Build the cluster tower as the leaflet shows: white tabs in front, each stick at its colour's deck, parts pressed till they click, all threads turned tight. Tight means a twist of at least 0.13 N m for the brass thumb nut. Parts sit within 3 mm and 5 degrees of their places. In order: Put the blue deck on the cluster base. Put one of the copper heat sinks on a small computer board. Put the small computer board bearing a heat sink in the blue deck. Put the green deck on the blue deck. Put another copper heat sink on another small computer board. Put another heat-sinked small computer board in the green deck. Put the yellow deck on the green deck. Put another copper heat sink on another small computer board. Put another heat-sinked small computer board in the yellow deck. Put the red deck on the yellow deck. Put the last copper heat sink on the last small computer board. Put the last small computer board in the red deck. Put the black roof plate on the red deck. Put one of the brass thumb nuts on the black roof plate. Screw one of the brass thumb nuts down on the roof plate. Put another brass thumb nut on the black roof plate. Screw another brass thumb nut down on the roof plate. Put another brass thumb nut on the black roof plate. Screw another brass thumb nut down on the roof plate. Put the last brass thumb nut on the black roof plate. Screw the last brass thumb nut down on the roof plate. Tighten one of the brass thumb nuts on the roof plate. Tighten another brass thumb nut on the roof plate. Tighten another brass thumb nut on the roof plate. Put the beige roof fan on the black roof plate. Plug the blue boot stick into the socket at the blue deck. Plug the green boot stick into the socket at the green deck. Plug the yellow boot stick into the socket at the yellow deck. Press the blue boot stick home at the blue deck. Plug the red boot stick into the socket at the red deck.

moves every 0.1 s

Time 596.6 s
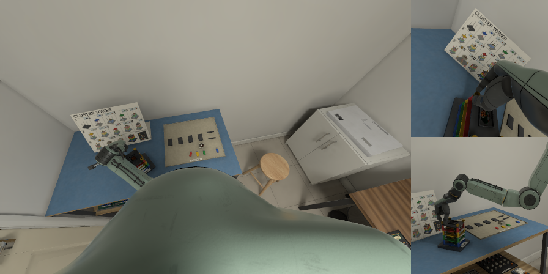C558 R372698337496600501461498592004t520540649i521571650m508554575r486552567e463659267

R499500500499533500500
R499500500499535499500
R499500500499537499500
R499500500499539500500
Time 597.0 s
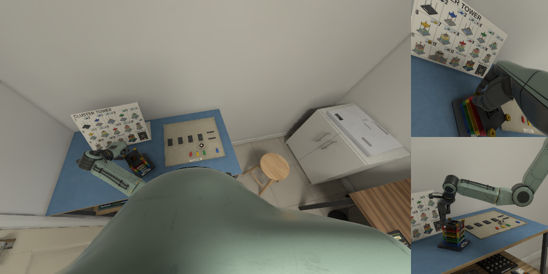C558 R372698337496600501507499600004t520540649i521571650m508554575r486552567e452654268

R499500500499540500500
R499500500498539499500t502512496i502488496
R499500500498527498500t501505499i501495499
R499500500498510497500t501500500i500501500
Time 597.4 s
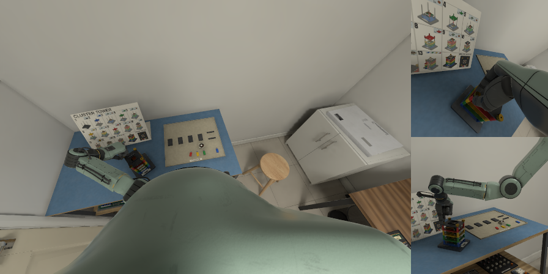C558 R372698337497600501557501582005t519540649i521572651m508554575r486552567e438644272

R500500500499488497500t501499500
R500500500500470498500
R501501500500463500500t501499500i500500499
R501500500500462500500t500498500i500502500
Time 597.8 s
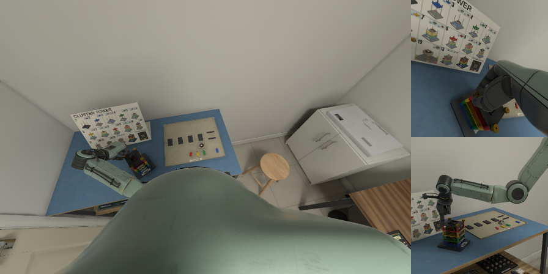C558 R372699337500600500518500598007t520538649i521574650m508554575r486552567e446650270

R500500500500461500500t499495500i499505500m500500502r500499502
R500500500500462501500m500499506r500499506
R501500500500464501500t499498500i499502500m500496507r500499507
R500500500501466501500m500499505r500499507
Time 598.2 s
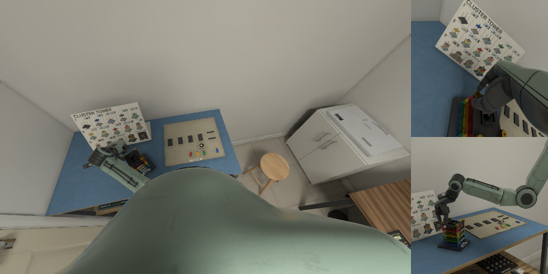C558 R372699337500600500463500593012t519534649i520578650m508551582r486550573e459657267

R500500500500467501500m500500503r500499506
R501500500500468501500m500500503r500498505
R500500501500468501500m500500503r500499503
R500500501500468501500
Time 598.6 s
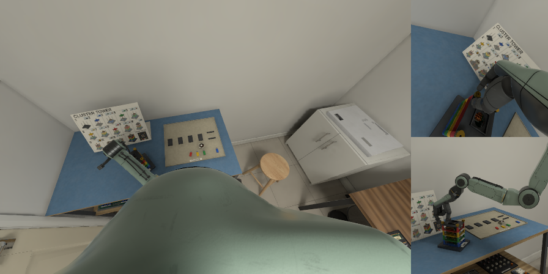C558 R372699337500600500424500565012t519534649i520578650m509552585r487548579e465659269

R500499501500469501500m499500503
R500499500499469500500m499500503
R501500501499468500500
R501500502500467501500m500501502
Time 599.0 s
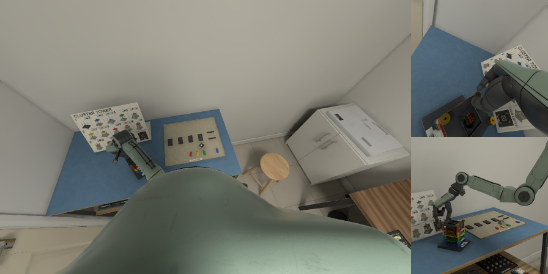C558 R372698337500600500403500522009t521536649i520578650m508552588r487549579e464657276

R501501501500465501500t498499500
R501501501499464500500
R501500501499464500500t499501501i501495500
R500499500499463500500t500505500i501494500
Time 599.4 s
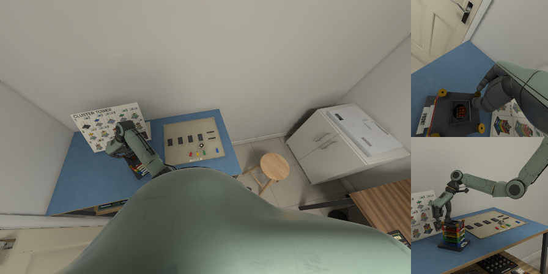C558 R372699337499600501405500469008t519537649i521575651m508552589r487549579e459650286

R500499500500462500500t500506500i501493500
R500499500499473500500t500506500i500498500
R500499500499491500500t500503499i500495499
R500499500499510500500t500508497i501491497m500500498r500500498
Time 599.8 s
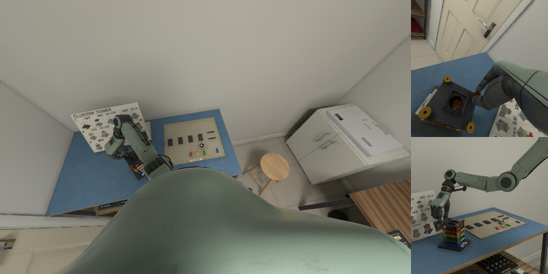C558 R372699337499600500417499444004t520540649i521573651m508553589r487549579e452642295

R500499500500526500500t500513495i502485495m500500496r500500496
R500499500500535500500t501514496i503485495
R500499500500537500500m500500496r500500497
R500499500500536500500m500500496r500500497
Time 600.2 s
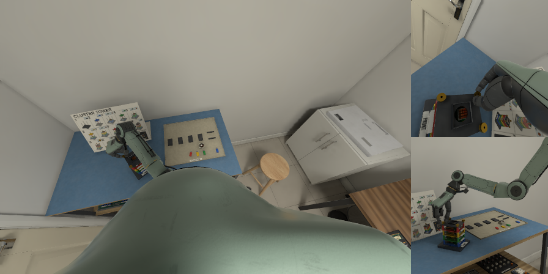C558 R372699337500600499400500492003t518540649i522571650m508553584r487549575e460652285

R500499500500535500500t503514496m500500496r500500497
R500499500501533500500m500500496r500501497
R500499499501532500500i501486495m500500496r500501497
R500499499501531500500
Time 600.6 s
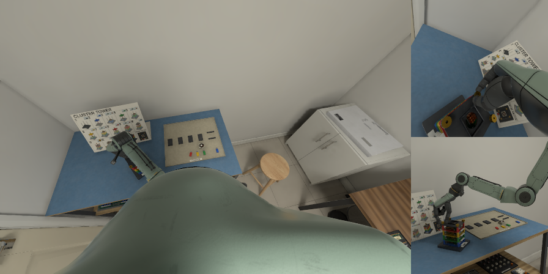C558 R372699337500600499409500541003t519540649i521571650m508553579r487550571e465658274

R500499500501531500500m500500497r500501497
R500499500500532500500
R500499500500532500500m500501498r500501498
R500499500501532499500
